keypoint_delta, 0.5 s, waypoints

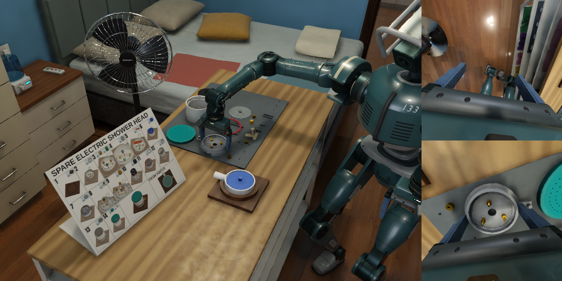R 15 968 1239, 0 100 1, -85 0 52, 110. L 490 765 639, 0 100 0, -76 0 65, 110. Base. Camera 1802, 0 61 79, 100 0 0

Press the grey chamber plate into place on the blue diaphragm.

R500500500485501509514501491 L500500500
